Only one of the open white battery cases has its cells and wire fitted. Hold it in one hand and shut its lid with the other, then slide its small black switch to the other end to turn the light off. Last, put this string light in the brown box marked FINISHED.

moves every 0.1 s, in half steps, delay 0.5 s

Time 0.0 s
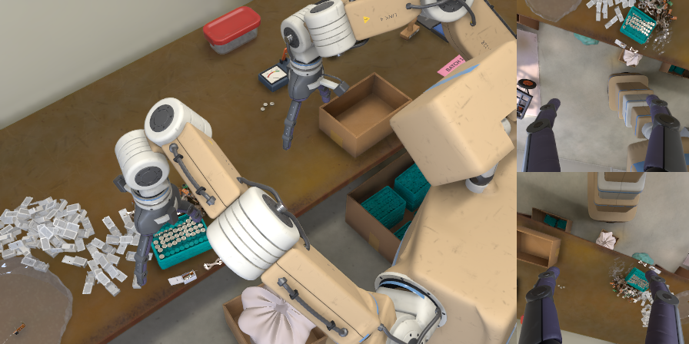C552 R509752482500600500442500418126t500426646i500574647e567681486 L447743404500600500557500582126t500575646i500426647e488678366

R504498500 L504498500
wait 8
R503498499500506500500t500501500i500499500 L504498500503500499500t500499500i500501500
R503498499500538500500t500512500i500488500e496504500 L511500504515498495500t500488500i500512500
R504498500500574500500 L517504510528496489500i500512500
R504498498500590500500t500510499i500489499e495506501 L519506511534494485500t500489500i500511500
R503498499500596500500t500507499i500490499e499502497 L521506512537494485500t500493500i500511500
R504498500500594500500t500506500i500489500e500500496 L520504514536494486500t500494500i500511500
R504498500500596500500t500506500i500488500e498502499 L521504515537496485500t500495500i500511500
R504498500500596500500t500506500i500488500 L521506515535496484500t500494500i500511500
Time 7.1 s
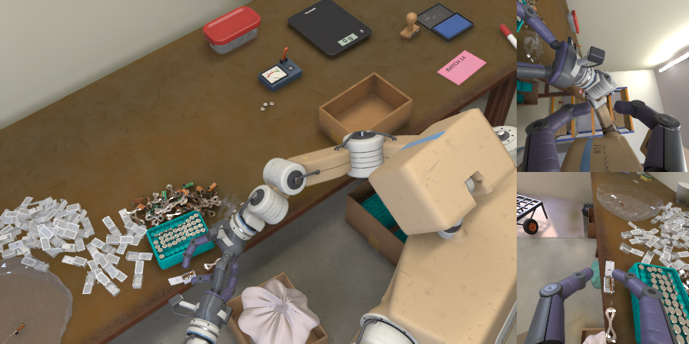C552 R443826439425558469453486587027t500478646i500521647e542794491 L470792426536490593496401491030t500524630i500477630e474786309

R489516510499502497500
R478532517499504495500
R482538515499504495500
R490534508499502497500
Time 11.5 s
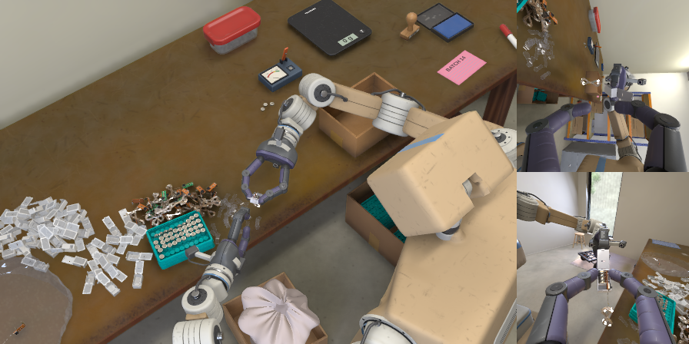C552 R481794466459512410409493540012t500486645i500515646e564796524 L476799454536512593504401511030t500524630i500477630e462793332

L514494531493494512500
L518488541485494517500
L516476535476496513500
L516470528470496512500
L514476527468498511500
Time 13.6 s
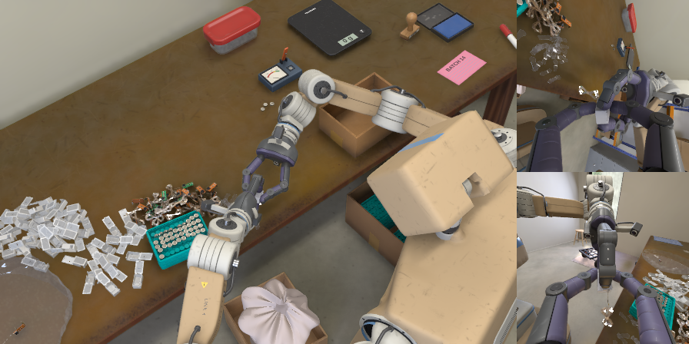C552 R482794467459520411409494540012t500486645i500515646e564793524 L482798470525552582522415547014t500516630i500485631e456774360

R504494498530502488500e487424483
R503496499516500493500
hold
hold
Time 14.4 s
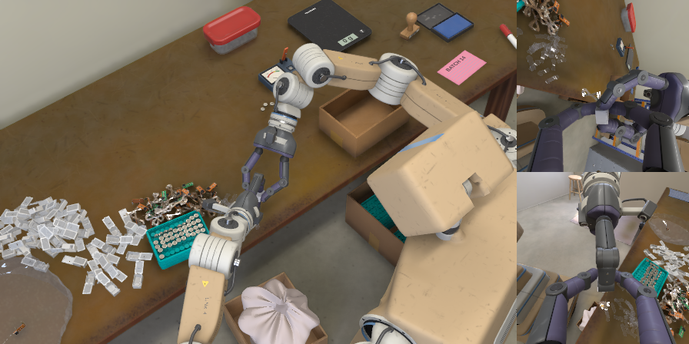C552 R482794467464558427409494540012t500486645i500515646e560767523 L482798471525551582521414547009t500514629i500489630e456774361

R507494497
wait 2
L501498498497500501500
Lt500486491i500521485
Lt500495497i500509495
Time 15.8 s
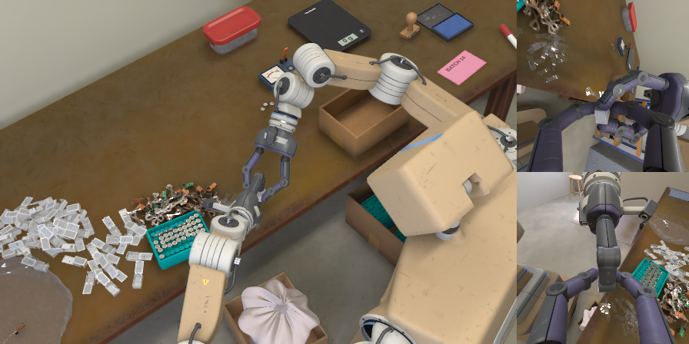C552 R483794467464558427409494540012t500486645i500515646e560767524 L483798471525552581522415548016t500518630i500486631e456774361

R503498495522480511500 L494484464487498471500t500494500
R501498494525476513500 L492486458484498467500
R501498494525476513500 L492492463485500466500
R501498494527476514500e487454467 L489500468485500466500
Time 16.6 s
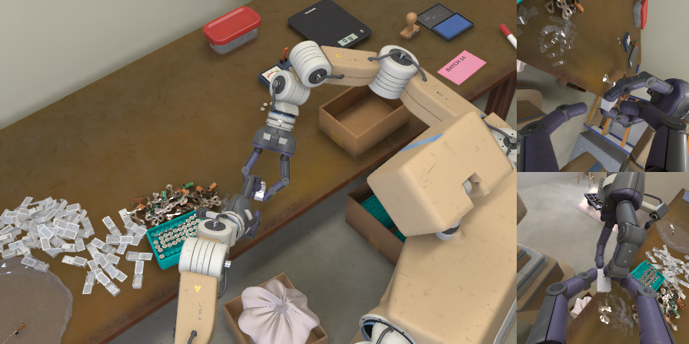C552 R483794467471569434404478520012t500486645i500515646e557756518 L481796462538553576499418558043t500530630i500471631e456773356

R504498493525476513500 L491508499484498465500
R504498493525476513500 L494504506483498466500
R504500493527476514500 L498502511484498467500
R505498496527476514500 L502496515485498466500
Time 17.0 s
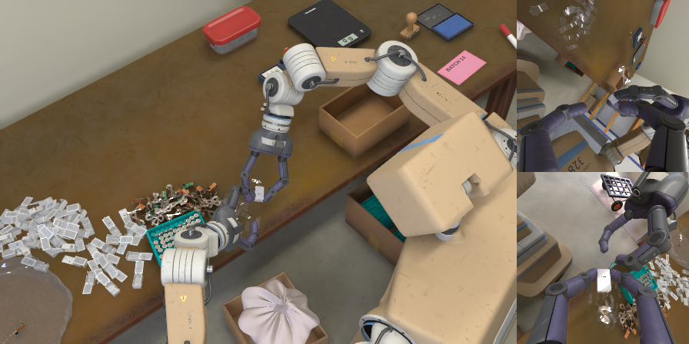C552 R483794466475577442405468500012t500486645i500515646e556747511 L478797457549550571480427565043t500530630i500471631e456776354

R503498495527476514500 L507490520485498466500
R503498495524476514500 L511482521485498466500
R506498494522476513500 L514478520484498467500
R505498496515484509500 L512484512490500478500
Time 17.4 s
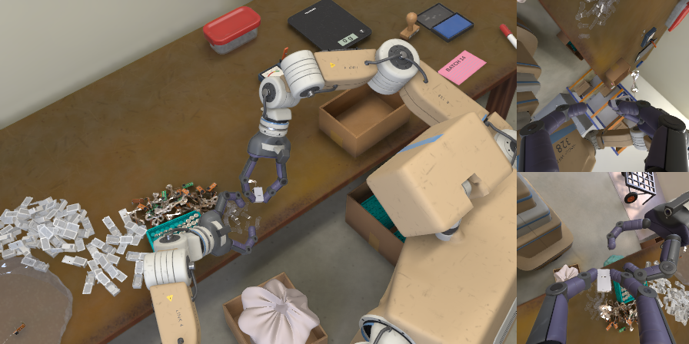C552 R483794465477585454411462474012t500486645i500515646e555741505 L476799457562543566461444573043t500530630i500471631e456777359

R504498498
hold
hold
hold
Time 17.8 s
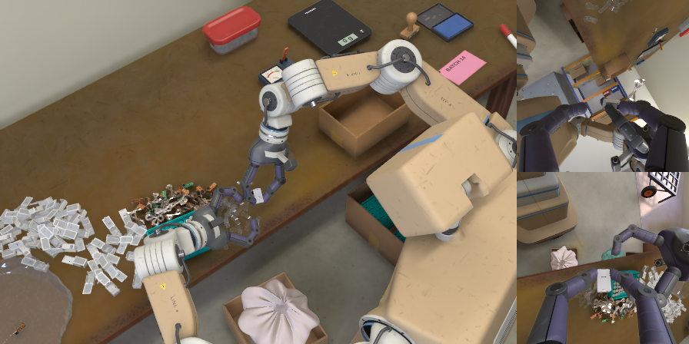C552 R483794465475590465422460452012t500486645i500515646e556737501 L478796461571533562448464578043t500530630i500471631e457778367

hold
L504498500
R505498503 L505498503
hold
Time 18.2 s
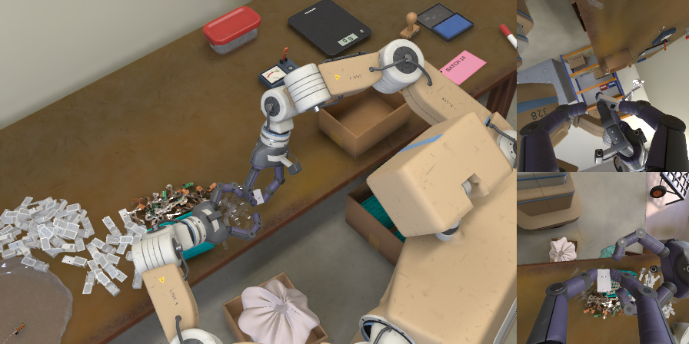C552 R483794464475591467424460449012t500486645i500515646e556736500 L478795462572531562447467578043t500530630i500471631e457778368

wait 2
R502498501491494492500 L505496499
R501500503479488485500 L505496499499498502500
R501500503472486481500 L505498499
R501500503471486483500 L507498500499498502500
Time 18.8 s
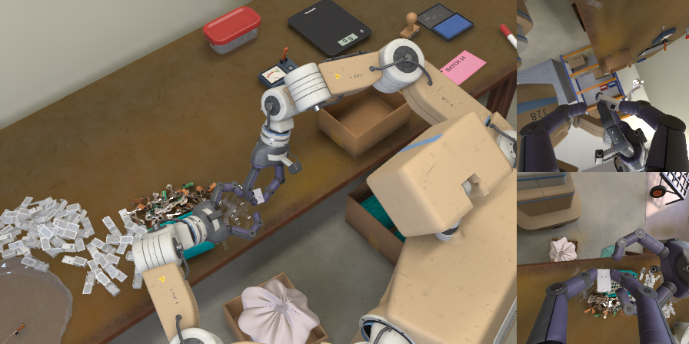C552 R483794465475591467424460449012t500486645i500515646e556736500 L478795462572531562447467578043t500530630i500471631e457778369

R499498502471486483500 L510498499498498503500
R501498503474486485500 L513498498500498504500
R506498501486490489500 L513500501501498503500
L514502504
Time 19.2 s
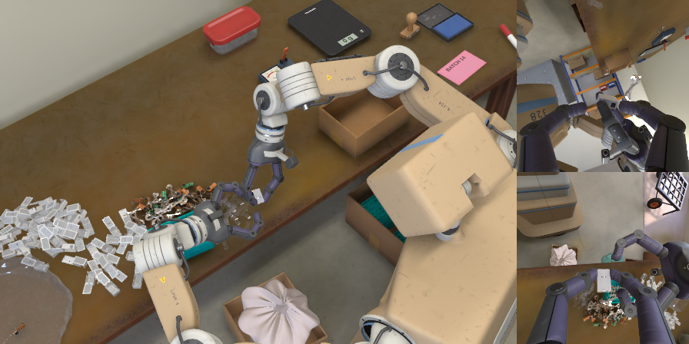C552 R483795465485588455424461449012t500486645i500515646e552738495 L479795462571532562447467578043t500530630i500471631e457778368

R507500500 L513502498
L511502493
L512502488
L512502488
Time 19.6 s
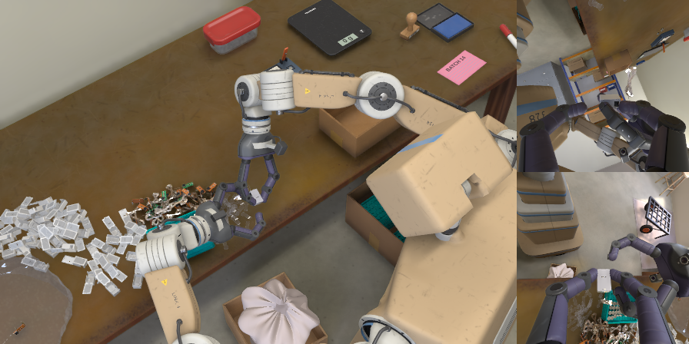C552 R482794465499580440424461448012t500486645i500515646e545745489 L480796462570534563446466577043t500530630i500471631e457779367

L512502488t500496499
L512502488
Lt500494499
L510500494t500492498
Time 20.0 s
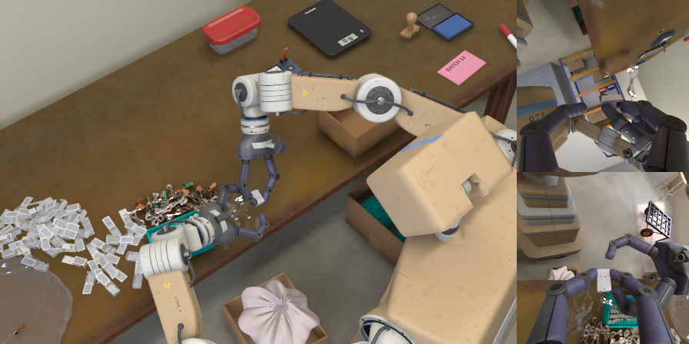C552 R482795465500580440424461448012t500486645i500515646e545746489 L482797461569534564446466577045t500532631i500471631e456781365

Lt500491497
Lt500490497
L507498500t500489497
L502494504t500488496
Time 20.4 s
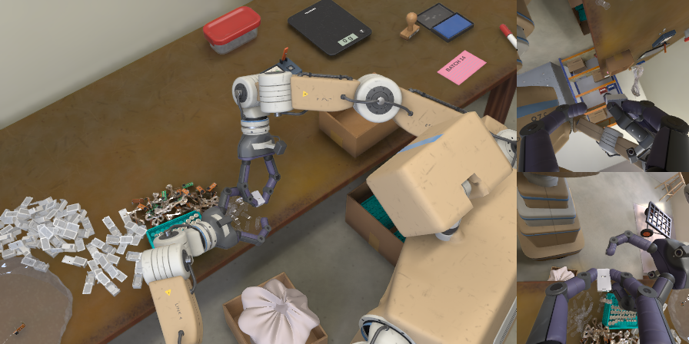C552 R483795464501580440424461448012t500486645i500514646e545746489 L482797460569534564446466577048t500535632i500471631e456782363

L495490509t500488496
L489488507t500489496
R507496509500504500500 L481486500t500491496
R523498523501512498500 L467478478t500497498
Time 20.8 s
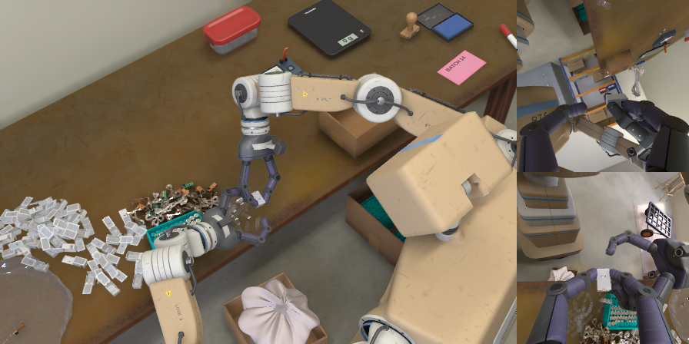C552 R483795464501580440424461448012t500486645i500514646e545746489 L482797460569534564446466577046t500534631i500471631e456782363

R542502543502520497500e533476562 L451470457t500499499
R553502555502528492500e546478583 L441464442t500504501
R559502558503532490500e555490591 L441466442t500506502
R561502562505536491500e566498597 L461476460t500506502
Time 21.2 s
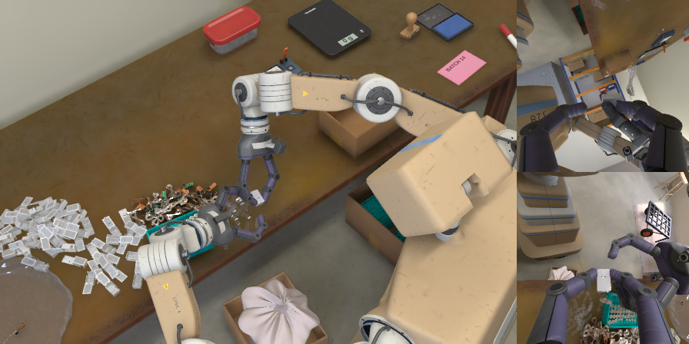C552 R483795466499580440423461449012t500486645i500515646e546745489 L478795460570534563446467578036t500523628i500471631e456779366

R558500563505536491500e571506591 L488488486
R557500561502538492500e572504575 Lt500502501
R555502560501538491500e572506563
R555500560501538491500e571506554
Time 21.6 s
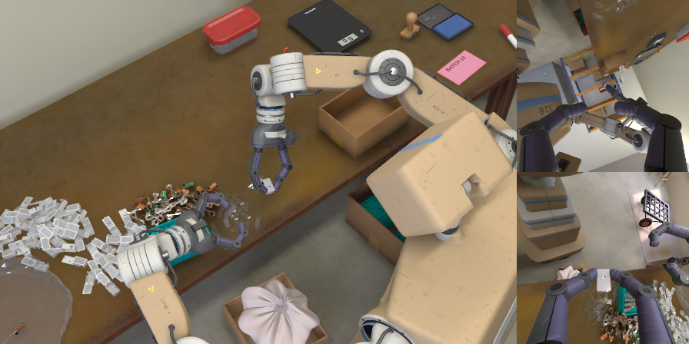C552 R491795476492581442414465463012t500486645i500515646e556741506 L467789450570534563446466577039t500526628i500471631e456769361

R552502561500536493500
R550502560497536493500
R551500563497538493500
R551500563497538493500e568508526
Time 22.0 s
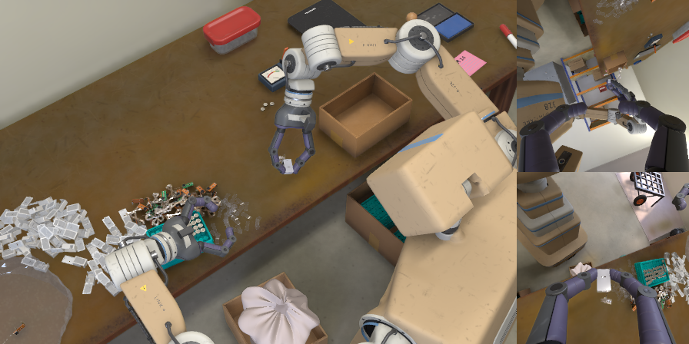C552 R502796489481583447405471488012t500486645i500515646e572742524 L465788448570534563446466577042t500530630i500471631e456767361

R551500563497538493500e569504520
R550500560494536494500e566510518
R550500560493538496500e562516516
R549500562495538497500
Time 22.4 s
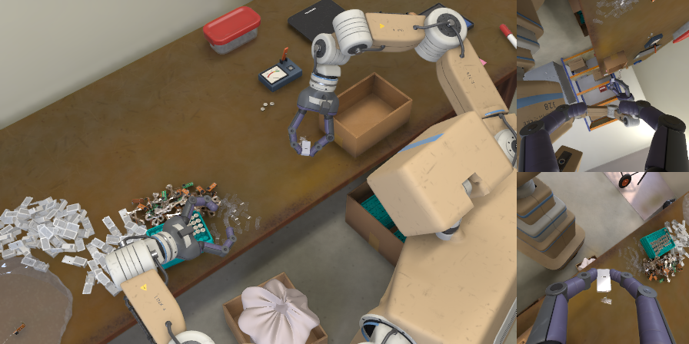C552 R512796503471583452404475515012t500486645i500515646e588746534 L465788449570534563446466577043t500530630i500471631e456766361

R549500562493538496500
R549500562492536498500
R550500560492536498500e558512500
R550500560491536499500e558512497
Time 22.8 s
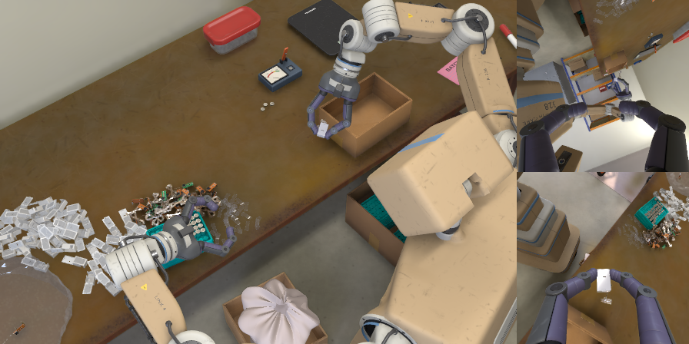C552 R522797516462582458411480541012t500486645i500515646e604748538 L465788449570534563446466577043t500530630i500471631e457766361

R548500561488538500500e550518497 L504498498
R548502561488538500500
R549504559488536500500
R547512558488536500500
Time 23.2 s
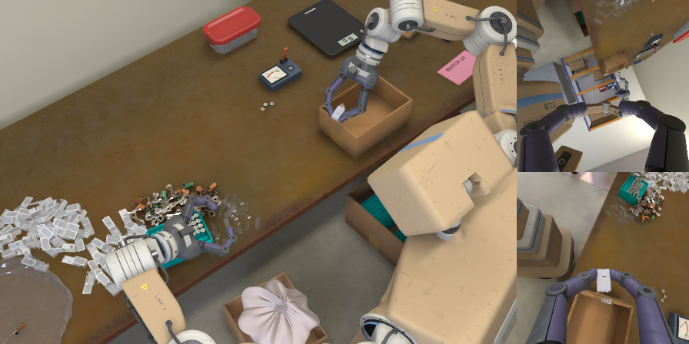C552 R532798530453581465425484565012t500486645i500515646e617753540 L465788449570534563446466577043t500530630i500471631e456766362

R543522556487536502500
R538542546487534502500
R529560533487532502500
R516582516492520502500
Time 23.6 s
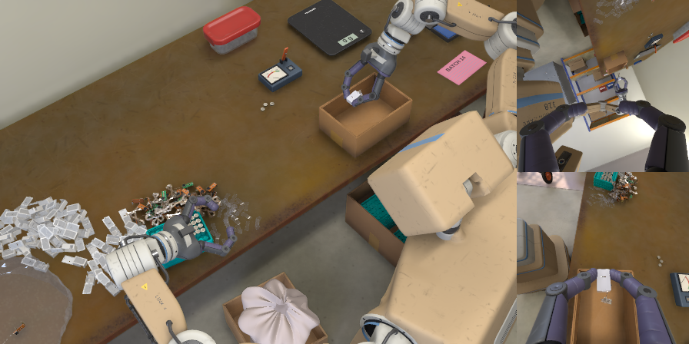C552 R542798543444578472446491584012t500486645i500515646e629758539 L465788449570534563446466577043t500530630i500471631e456767362

R501596503
R484590493
R473572486
R470556484
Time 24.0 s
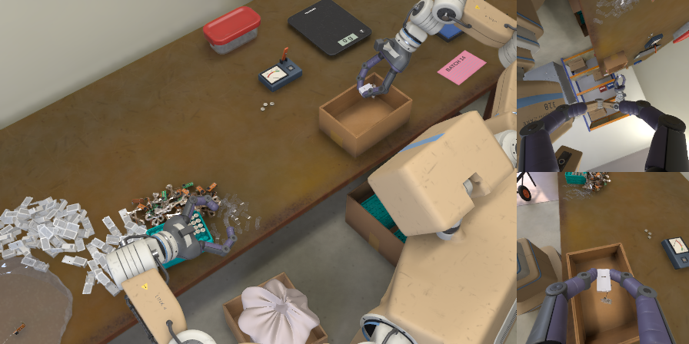C552 R549807554437575479468499595012t500486645i500515646e638766537 L465788449570534563446466577043t500530630i500471631e456767362

R476544486
R485534491
R491524492502500501500
R496512495
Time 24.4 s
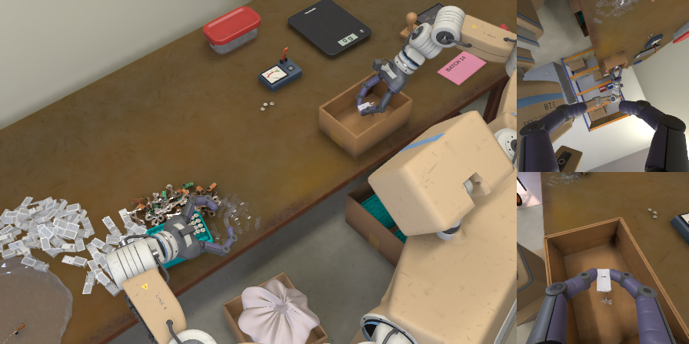C552 R547826554436574480471501596012t500486645i500515646e639772537 L465788449570534563446466577043t500530630i500471631e456767362

hold
R499498497
hold
hold
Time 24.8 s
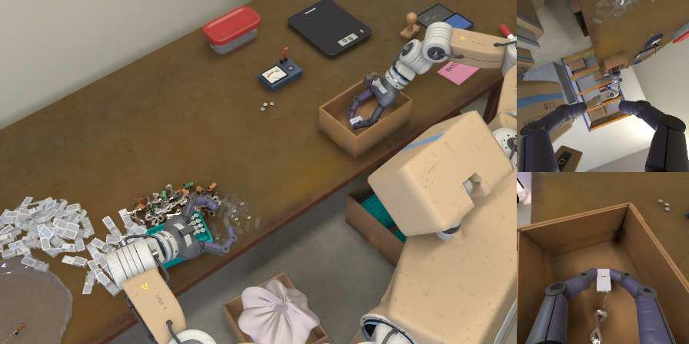C552 R543835552436574481471500596012t500486645i500515646e637773538 L465788449570534563446466577043t500530630i500471631e456767362

hold
R499494497 L502498497
R498494496 L501498494
hold
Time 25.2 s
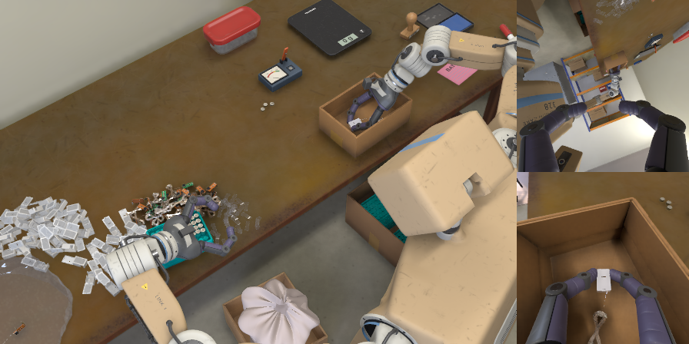C552 R543835552436574481471500596012t500486645i500515646e637773538 L465788449570534563446466577043t500530630i500471631e456767362

hold
hold
R499498497t500516493i500474487
Rt500502499i500497499
Rt500498500i500502500
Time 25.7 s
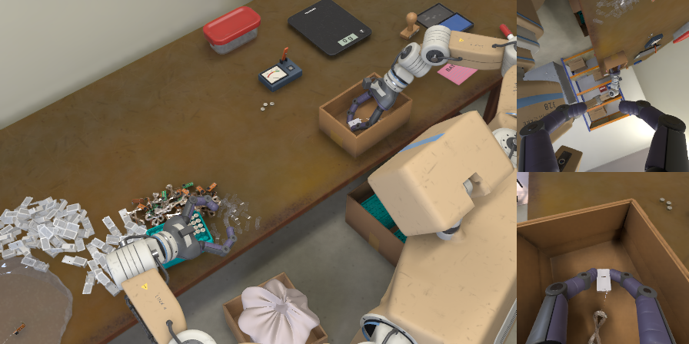C552 R543835552436574481471500596012t500486645i500515646e637773538 L465788448570534563446466577043t500530630i500471631e456767361

R502498497t500497500i500504500
Rt500495500i500505500
R501496498t500494500i500505500
R501484498i500503500
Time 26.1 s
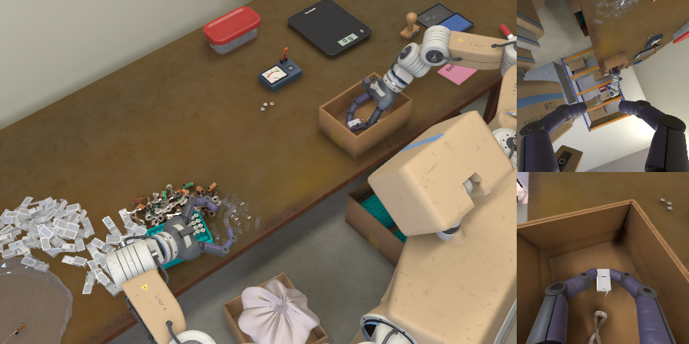C552 R542835552436574481471500596014t500485646i500515646e637773538 L465788448570534563446466577043t500530630i500471631e456767361

R499472497
R499458497
R501446498t500501500
R501428498t500501500
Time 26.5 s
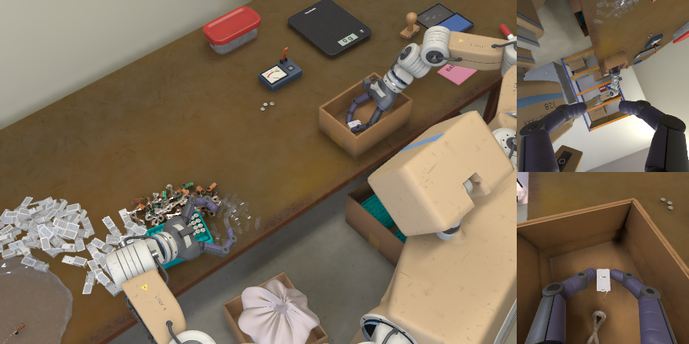C552 R543835552436574481471500596024t500480646i500520646e637773538 L465788448570534563446466577043t500530630i500471631e456767361

R499412497
R499398497e485464502
R500398496
R500432496
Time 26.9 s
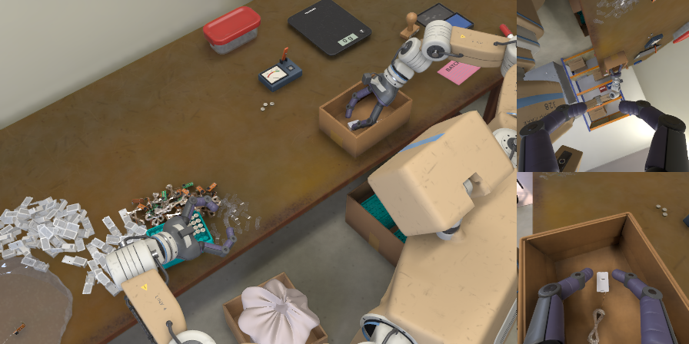C552 R543826552436574481471500596027t500478646i500521646e637772538 L465788448570534563446466577043t500530630i500471631e456767361

hold
hold
R501498498
R501496498
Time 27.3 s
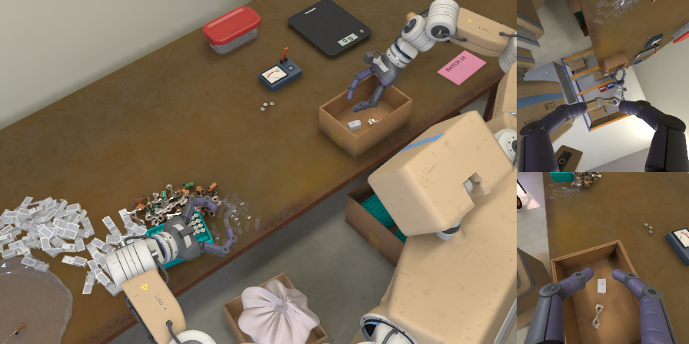C552 R543806552435574481471500596027t500478646i500521646e636766538 L465788448570534563446466577043t500530630i500471631e456766361

hold
hold
hold
hold
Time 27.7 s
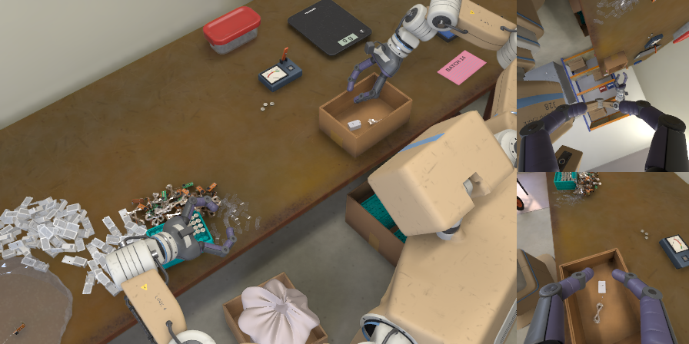C552 R543805552436574481471500596027t500478646i500521646e635764538 L465788449570534563446466577043t500530630i500471631e456766361

hold
hold
hold
hold
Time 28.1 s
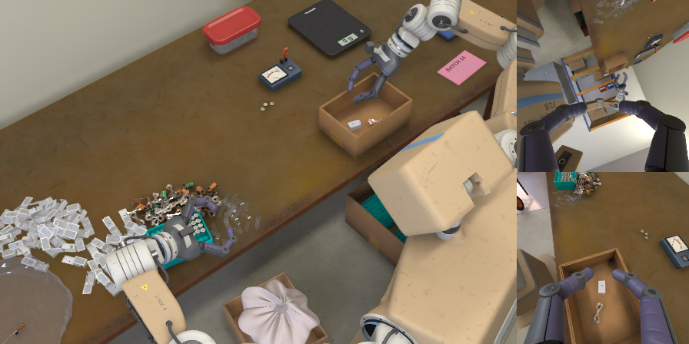C552 R543805552436574481471500596027t500478646i500521646e635764538 L465788448570534563446466577043t500530630i500471631e456766361

hold
hold
hold
hold
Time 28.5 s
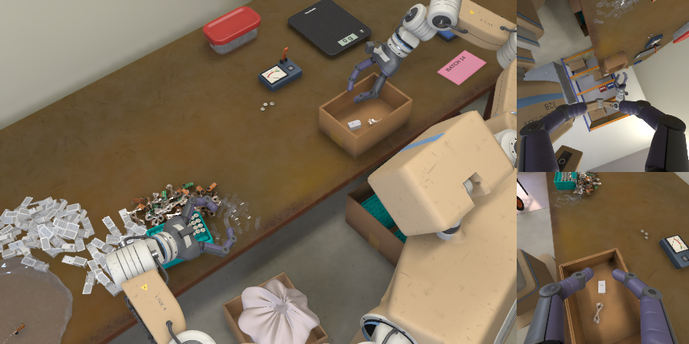C552 R543805552436574481471500596027t500478646i500521646e635764538 L465788448570534563446466577043t500530630i500471631e456766361

done
